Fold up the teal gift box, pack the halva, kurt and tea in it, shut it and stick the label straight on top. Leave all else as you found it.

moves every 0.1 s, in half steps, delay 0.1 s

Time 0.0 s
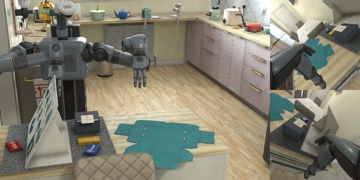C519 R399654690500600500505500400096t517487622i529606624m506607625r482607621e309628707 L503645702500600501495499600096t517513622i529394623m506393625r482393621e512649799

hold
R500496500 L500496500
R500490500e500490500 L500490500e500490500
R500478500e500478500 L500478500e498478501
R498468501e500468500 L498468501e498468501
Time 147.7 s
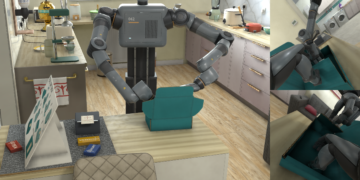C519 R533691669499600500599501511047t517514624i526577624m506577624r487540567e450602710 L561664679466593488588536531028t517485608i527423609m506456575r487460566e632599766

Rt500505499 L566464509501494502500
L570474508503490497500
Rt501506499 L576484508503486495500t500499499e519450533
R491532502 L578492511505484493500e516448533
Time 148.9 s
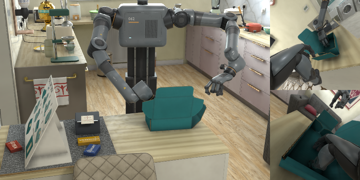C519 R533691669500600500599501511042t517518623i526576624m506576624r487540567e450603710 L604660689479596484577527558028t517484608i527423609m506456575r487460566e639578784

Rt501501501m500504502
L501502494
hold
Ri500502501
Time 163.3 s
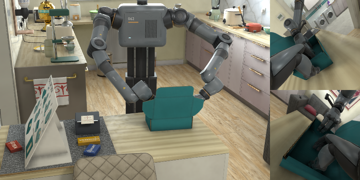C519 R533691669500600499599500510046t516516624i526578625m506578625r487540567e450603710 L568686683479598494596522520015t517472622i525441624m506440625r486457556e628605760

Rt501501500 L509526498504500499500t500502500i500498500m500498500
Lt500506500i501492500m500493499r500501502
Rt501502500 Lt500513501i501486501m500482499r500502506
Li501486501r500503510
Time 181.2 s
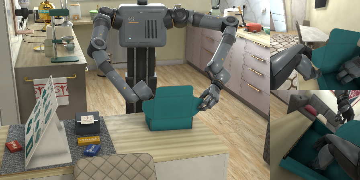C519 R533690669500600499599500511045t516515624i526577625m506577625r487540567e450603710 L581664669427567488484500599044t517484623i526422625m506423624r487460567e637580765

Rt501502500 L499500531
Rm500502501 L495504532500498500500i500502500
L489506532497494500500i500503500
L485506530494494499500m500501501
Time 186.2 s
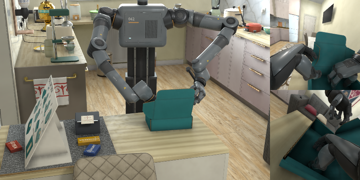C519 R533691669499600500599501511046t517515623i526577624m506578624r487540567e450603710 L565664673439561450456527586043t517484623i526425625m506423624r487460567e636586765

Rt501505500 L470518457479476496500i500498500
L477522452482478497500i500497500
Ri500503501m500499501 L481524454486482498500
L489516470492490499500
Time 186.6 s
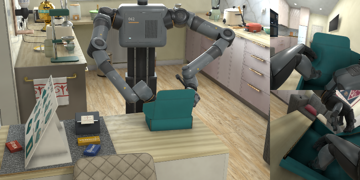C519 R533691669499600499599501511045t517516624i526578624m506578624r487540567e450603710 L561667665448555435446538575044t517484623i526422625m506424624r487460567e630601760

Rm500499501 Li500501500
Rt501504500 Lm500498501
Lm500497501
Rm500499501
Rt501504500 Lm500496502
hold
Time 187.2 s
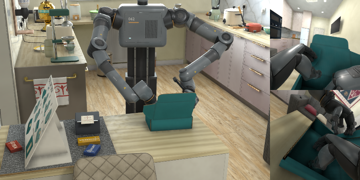C519 R533690669499600499599501511044t517517624i526577625m506578625r487540567e450603710 L560667664450554433444539573043t517484623i526423625m506425624r487460567e629603759

L503502497503504500500
Rm500498501 L514492517511512501500m500496501
L526484538518520503500m500496501
Ri500503501 L535482546522524505500
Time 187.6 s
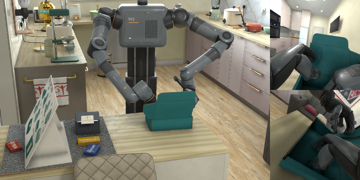C519 R533690669499600500599501511044t517517624i526577625m506578625r487540567e450603710 L562666667446557438448535578044t517484623i526423625m506423625r487460567e633595762

L539486548524526504500m500500499
L540488547524526504500m500502499
L538492541521524504500
L523498522514514502500
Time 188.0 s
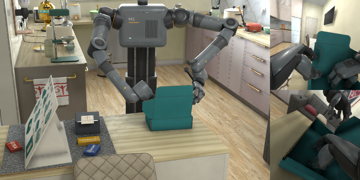C519 R533690669500600500599501511043t517517624i526577625m506577625r487540567e450603710 L570662681434564461465519592044t517484623i526423625m506422625r487460567e638578770

L508502504m500501500
hold
Rt501502500
hold
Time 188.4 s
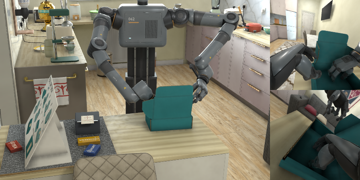C519 R533690669500600500599500511043t517517624i526577625m506577625r487540567e450603710 L571662682433565464466516593044t517484623i526423625m506423625r487460567e638576771

hold
R493488503498498507500 L510498502505514493500
R494444505495498507500 L520494512507526487500
R500404503491502502500t499499500i500500499 L522490518507530484500
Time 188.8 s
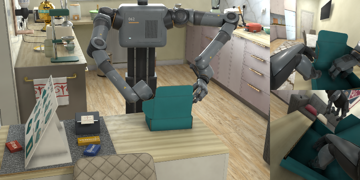C519 R533685670498600498599503512042t518519624i527580626m506576626r487540567e447597708 L574662683433569473476515596044t517484623i526423625m506423625r487460567e638572772

R488398507492508499500t499498500i500498499m500501499 L520490525509530482500
R468420511494520499500i500497499 L521490526509530482500
R449448510496532498500 L518490522509530482500
R443466505496536495500 L514494517506530482500
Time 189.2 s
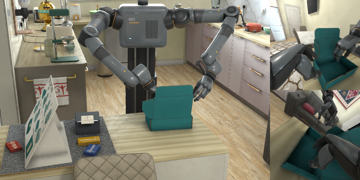C519 R528668671497600493600503500043t517517624i526578625m506576625r487540567e434579706 L578660689438578490498511599044t517484623i526423625m506423625r487460567e638564774

R446476503498536494500 L510496512503528482500
R453482502504534492500 L506498513502528480500
R460486501508532488500 L500496510499530480500e497482490
R465492498512532486500 L493498508496528480500e496488485
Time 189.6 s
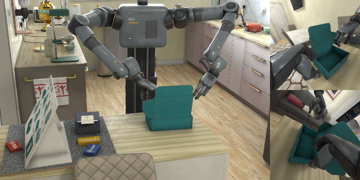C519 R516663672503600494595496471043t517517624i526577625m506577625r487540567e424569709 L580659692451587506525507597044t517484623i526423625m506423625r487460567e637560773

R471496495513530484500 L488500504492528481500
R472500494513528484500 L481502502491528482500
R474500493515528483500 L480504501491528482500
R478500495515530480500 L479504499488526482500
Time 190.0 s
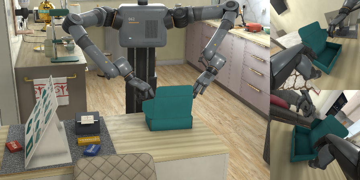C519 R511662671513599501587489452043t517517624i526577625m506577625r487540567e416572714 L578659693464593509543508590044t517484623i526423625m506423625r487460567e637560770

R478502495513528482500 L478504498486526480500
R476502496513528482500 L473504496485526481500
R478502495515528480500 L472506497483526483500
R478502495515528480500 L472506497483526483500
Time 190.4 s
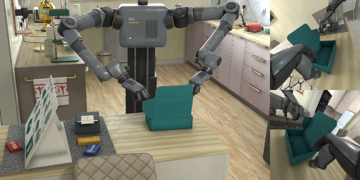C519 R506662670530595508570484430043t517517624i526577625m506577625r487540567e408579721 L572661692481598503564510576044t517484623i526423625m506423625r487460567e637562768

R478502495515528480500 L472506494483526483500
R478502495515528480500 L472506494483526483500
R479502494513528482500 L472506494483526483500
R480502491513526482500 L472506494483526483500
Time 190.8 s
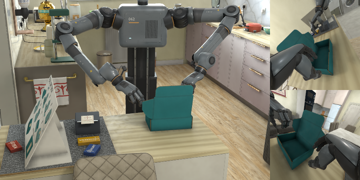C519 R501662669546588510550483415043t517517624i526577625m506577625r487540567e402586729 L566662691494600493579508561044t517484623i526423625m506423625r487460567e637567765

R482504487515526480500 L472506494483526483500
R484506477516528479500 L472508497485526484500
R487506472516524482500 L475506494486524483500
R494504479510514490500 L485504497491514489500
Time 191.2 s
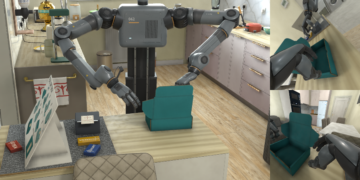C519 R498663664560579510531488406043t517517624i526577625m506577625r487540567e400594735 L561663689505598482590503543044t517484623i526423625m506423625r487460567e636572761

R499502493
hold
hold
hold
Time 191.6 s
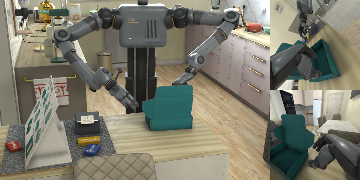C519 R498663663562578509529489405043t517517624i526577625m506577625r487540567e400595735 L560664689506598480591503541044t517484623i526423625m506423625r487460567e636572760

hold
R498500501
R500498503 L498498504
L499498506
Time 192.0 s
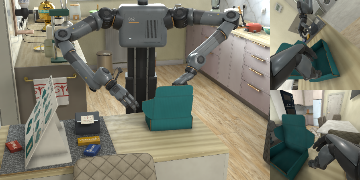C519 R498663664561578509529489405043t517517624i526577625m506577625r487540567e400594735 L560663689506598480591503542044t517484623i526423625m506423625r487460567e636572761

hold
hold
R500500500
L497502500500502500500
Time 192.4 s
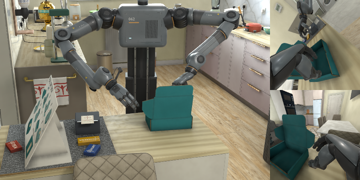C519 R498663664561578509529489405043t517517624i526577625m506577625r487540567e400594735 L560663690506598480591503542044t517484623i526423625m506423625r487460567e636572761

L476522496500514497500
L457546491502526496500e478522438
L459570487506526495500
R499502493502502499500 L473588483510518497500
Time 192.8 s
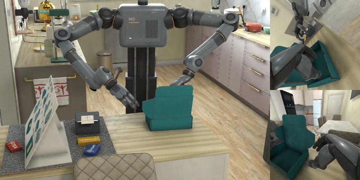C519 R498663664561578509529489405043t517517624i526577625m506577625r487540567e400594735 L554670689505598481596501530044t517484623i526423625m506423625r487460567e632577750

R504506463510508490500 L486588486511510501500
R510510430517514483500 L494574489511504501500
R525512429520516484500 L498560491511502501500
R543510445516514487500 L499548493511500501500
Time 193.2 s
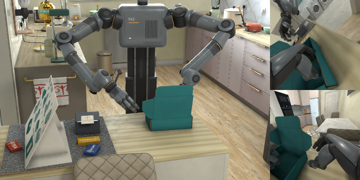C519 R499664654569572511521495402043t517517624i526577625m506577625r487540567e406600730 L551688686505599489597498523044t517484623i526423625m506423625r487460567e623582737

R554508475509508492500 L502528496
R557504500
R539502507 Li500495502
R517500502 L510518502503500497500
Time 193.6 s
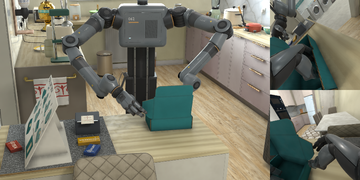C519 R511665650573567512516500401043t517517624i526577625m506577625r487540567e414601725 L550691685502600492597500523042t517484623i526427624m506423625r487460567e621581734

Li500494502
hold
Li501493501
hold
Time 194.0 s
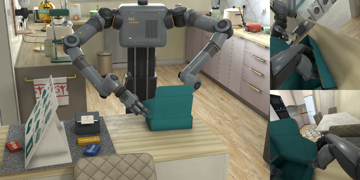C519 R511665650573568512516500401043t517517624i526577625m506577625r487540567e414601724 L550691685501600493597500523042t517484623i526426624m506423625r487460567e621580734

R502502496 Li501492501
R501502494 Li501491502
hold
R499502496
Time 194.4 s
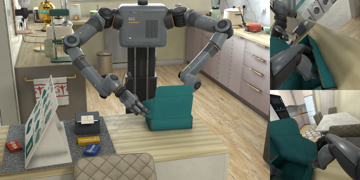C519 R512665650573568512516500401043t517517624i526577625m506577625r487540567e414601724 L550691685501600493597500523043t517484623i526426625m506423625r487460567e621580734

Li501490501
hold
R498500504
R492496519 Li501489501
R485494530
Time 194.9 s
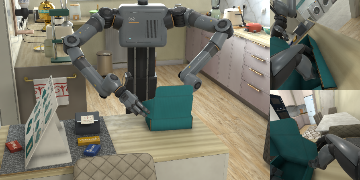C519 R511664652573568512516500401043t517517624i526577625m506577625r487540567e412600725 L551691685501600493597500523043t517484623i526425625m506423625r487460567e621580734

R484494534 Li501488501
R486496534 Li501488500
R489500534500502500500
R496504537497502500500 Li501487500
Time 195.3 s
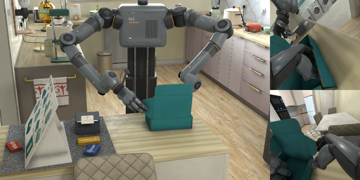C519 R508663660573568511515500401044t517517624i526578625m506577625r487540567e406598730 L551691685501600493597500523043t517483623i526424624m506423625r487460567e621580734

R502506537494504499500e483526537
R504506530496506498500e488530536 Lt500500501
R503504516i500496500e494516518 Li501488501
R501502502499500498500e498504504
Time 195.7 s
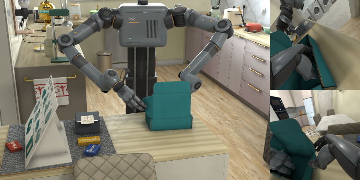C519 R508664667573568507512497401045t517517624i527581625m506577625r487540567e404603736 L551691685502600493597500523043t517483624i526424624m506423625r487460567e621580734

Ri499494500
R500500497500500500500i499493500
Lt500501500
Ri499493499 Li501488502
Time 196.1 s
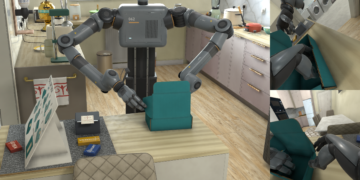C519 R508664667573568506511496401044t517517624i526579625m506577625r487540567e403602736 L551691685502600493597499523043t517482624i526423624m506423625r487460567e621580734

Lt500502500
Ri499493499 Li501487502
Lt500501500
hold
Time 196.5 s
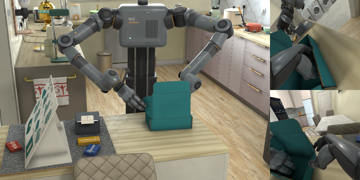C519 R508664667573568506511496401043t517517624i526577625m506577625r487540567e403602736 L551691686501600493597500523044t517484624i526424625m506423625r487460567e621580734

Lt500499500i501486500
R511502504496504498500
R530504515487512497500
R546502519482518497500i500496499
